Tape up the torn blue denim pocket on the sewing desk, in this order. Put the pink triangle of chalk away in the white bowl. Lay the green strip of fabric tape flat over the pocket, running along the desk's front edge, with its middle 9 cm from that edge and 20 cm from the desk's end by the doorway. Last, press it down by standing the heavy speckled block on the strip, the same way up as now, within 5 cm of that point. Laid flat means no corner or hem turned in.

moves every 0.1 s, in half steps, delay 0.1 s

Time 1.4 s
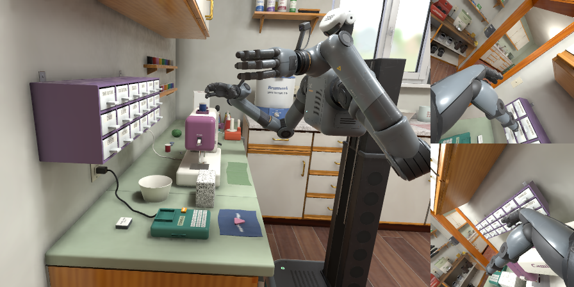C515 R508529552497515401401484501096t517487622i529606624m506607625r482607621e599580625 L517498426402507518517492598096t517513622i529394624m506393625r482393621e626555416

hold
Lm500502500
Lm500519499r501511502
Lm500544486r504542495
Li500501500m500556464r505563468
Lm500543457r504553450
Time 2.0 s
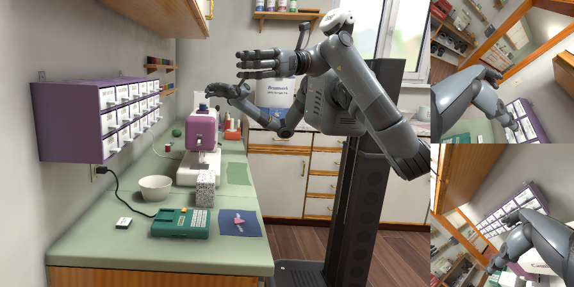C515 R508529552497515401401484501096t517487622i529606624m506607625r482607621e599580625 L517498426402507518517492598087t517513622i529394624m506426618r485421621e626555416

Lm500519468r501526456
Lm500505486r500505477
R500500500 Lm500502494r500501492
L500500500i500501501m500500495r500499495
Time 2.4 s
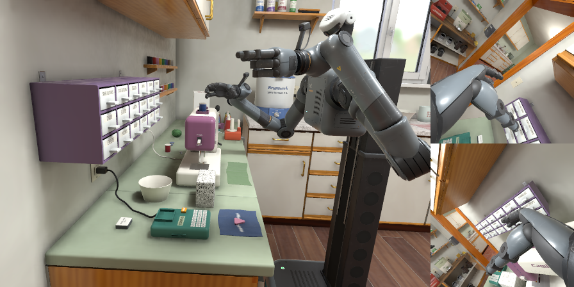C515 R508529552497515401401484501096t517487622i529606624m506607625r482607621e599580625 L517498426402507518517492598071t517513622i529395624m506456579r487461571e626555416

L494516504506494500500t500494502i499511502m500500496r500499496
L486542510518482504500t500489502i498517500
L476568515526472504500t500488502i499514499e481492494
L470586520532466504500t500489500i499510493e476458475
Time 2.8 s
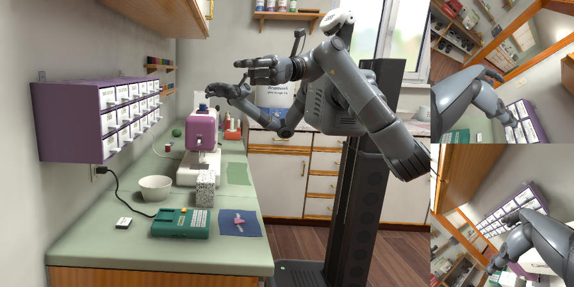C515 R508529552497515401401484501096t517487622i529606624m506607625r482607621e599580625 L515504427401504509509483598056t517505624i528409625m506456575r487460567e625556416

L469596524536462505500t500490494i499510486e460428462
L469602525538460506500t500491491i499510486e431400459
L472598522542456507500t500489485i500503493e404410473
L479588518548450507500t500491490i500499500e387458499
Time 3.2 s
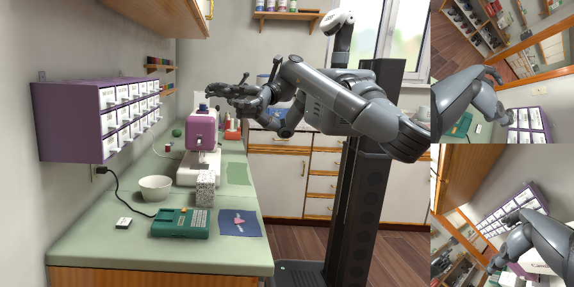C515 R508529552497515401401484501096t517487622i529606624m506607625r482607621e599580625 L508526431402500481483457589036t517492618i527422611m506456575r487460567e615542409

L486574518546452507500t500495501i500505498m500500499r500500499e393496518
L489558522541460505500t500501500i500503498m500499500r500501500e412486518
L491548520536464505500t500499499i500502500m500500499r500500499e423434511
L496550518540460507500t501490493i500506498m500500498r500500498e432410509
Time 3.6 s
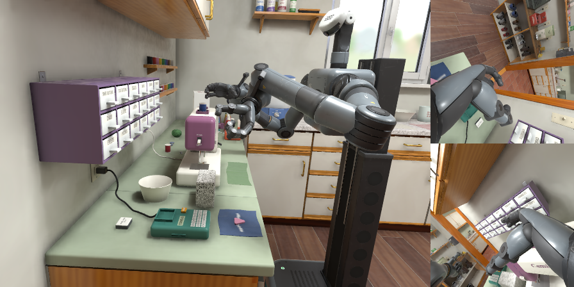C515 R508529552497515401401484501096t517487622i529606624m506607625r482607621e599580625 L505541434413506450461430560029t517486613i527425609m506456574r487460566e593535410

L498560518548454507500t500498496i500499500m500500501r500499500e443442515
L499562521552450509500t500499499i500503498m500501500e451482520
L500556519552448509500t499504499i500496500m500500502r500500502e463490517
L505550518554448509500e477486512
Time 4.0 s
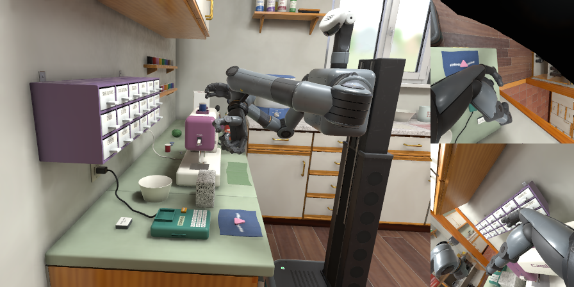C515 R508529552497515401401484501096t517487622i529606624m506607625r482607621e599580625 L506554438435522427452413516024t517482608i526427609m506456574r487459566e580523414

L508548520554448509500t500502499e491476503
L513548519556446510500e506482496
L514542515555446512500
L517540514553446511500
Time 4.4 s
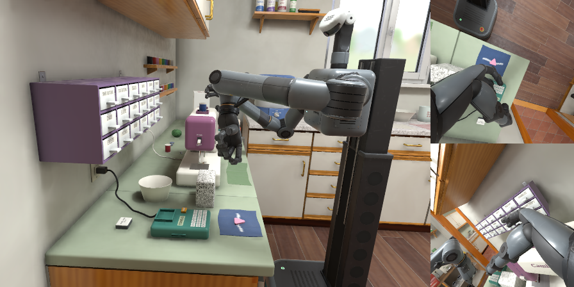C515 R508529552497515401401484501096t517487622i529606624m506607625r482607621e599580625 L509566441465550421464415462028t517484607i527424609m506456575r487460567e577519415

L520538511554446509500
L522536511553448511500
L523536512553448511500e565502475
L525532508553446511500e573494476
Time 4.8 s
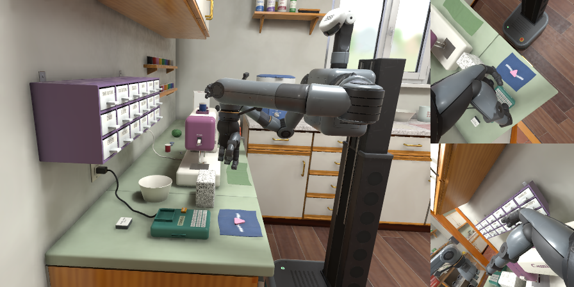C515 R508529552497515401401484501096t517487622i529606624m506607625r482607621e599580625 L514575445490578438494437422028t517484607i527424609m506456575r487460567e585521411

L523530506553446511500
L520528504551450512500
L516530501547452511500
L512550502539460509500
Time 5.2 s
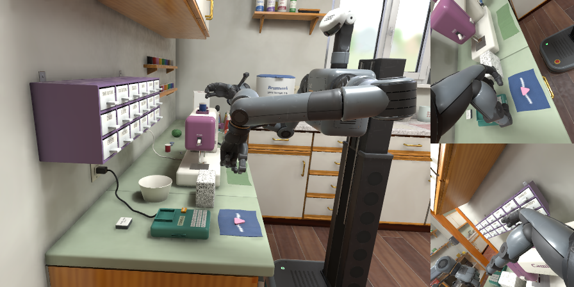C515 R508529552497515401401484500096t517487622i529606624m506607625r482607621e599580625 L519582448502596472533473410028t517484607i527424609m506456575r487460567e601517407

L506582502529470507500
L499600502522480505500e521574499
L495604503516484503500e513586504
L494588500511488504500
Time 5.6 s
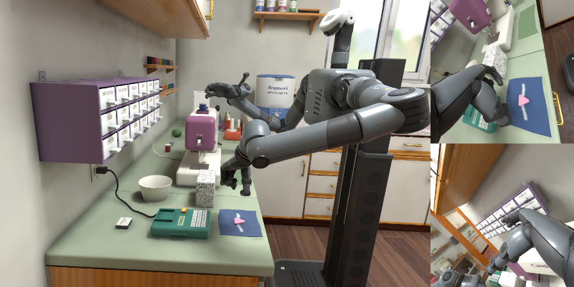C515 R508529552497515401401484501096t517487622i529606624m506607625r482607621e599580625 L520600449502600494553494415028t517484607i527424609m506456575r487460567e609524406

L496564501510490503500
L497538501506494502500
L498516499
L500504500
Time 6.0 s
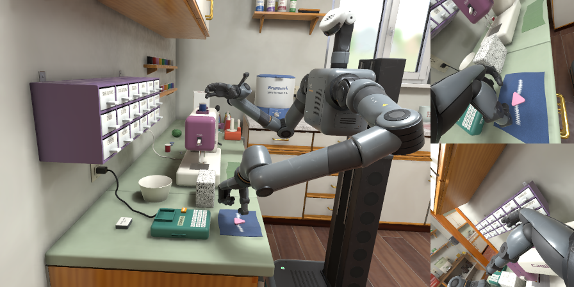C515 R508529552497515401401484501096t517487622i529606624m506607625r482607621e599580625 L519612449500600500558500419028t517484607i527424609m506456575r487460567e610537408

hold
hold
hold
L507518504
L515536507500498500500
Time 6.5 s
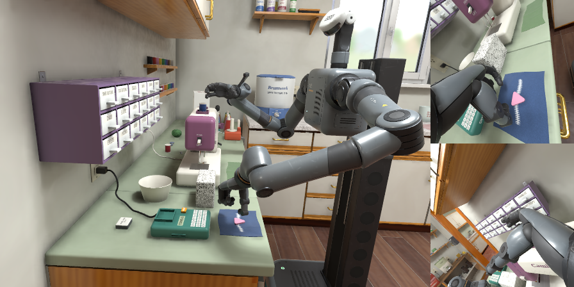C515 R508529552497515401401484501096t517487622i529606624m506607625r482607621e599580625 L519613449500600500558500419028t517484607i527424609m506456575r487460567e610537408

L513538506
L507530504
L505526504
L503524503
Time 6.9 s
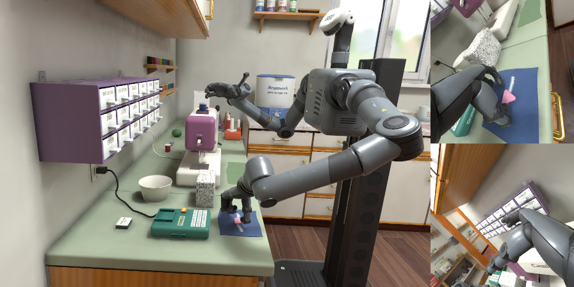C515 R508529552497515401401484501096t517487622i529606624m506607625r482607621e599580625 L521621450500600500559500419028t517484607i527424609m506456575r487460567e611540409

L500520500
L500516500
L500510500
Li500499501
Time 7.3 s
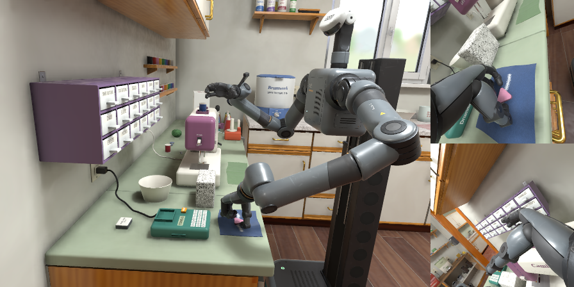C515 R508529552497515401401484501096t517487622i529606624m506607625r482607621e599580625 L521624451500600500559500419028t517484607i527424608m506456575r487460567e611543410

hold
hold
L501502498i500499502
L501498498t500497500i500502501
Lt500492500i499508501
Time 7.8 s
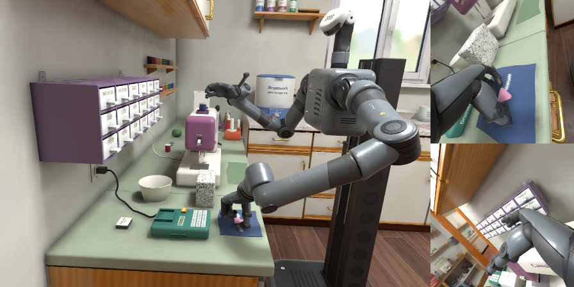C515 R508529552497515401401484501096t517487622i529606624m506607625r482607621e599580625 L521624450500600500559500419028t517484607i527424609m506456575r487460567e611543410

Lt500488500i499512500
L502500501t500490500i499507500
Lt500500499i500501499m500500499r500500499
Lt501499499i500503498m500500497r500500497
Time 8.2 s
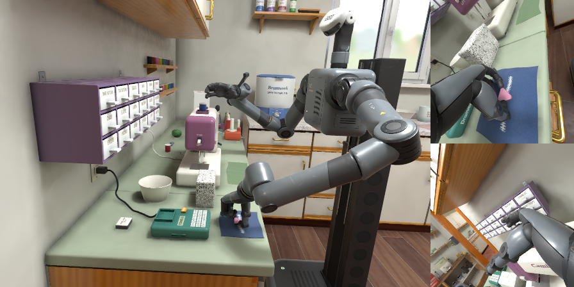C515 R508529552497515401401484501096t517487622i529606624m506607625r482607621e599580625 L521624451500600500559500419016t517476608i526431610m506456575r487460567e611543410

hold
Lt501497499m500500497r500500497
Lt501496499i500504499m500500497r500500497
Lm500500497r500500497
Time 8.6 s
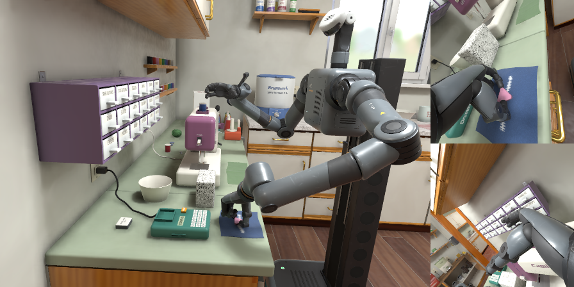C515 R508529552497515401401484501096t517487622i529606624m506607625r482607621e599580625 L521624450500600500559500419016t517477607i526432609m506456572r487460564e611543410

Lm500500497r500500497
Lm500500497r500500497
L500494500
L500486500m500500497r500499498
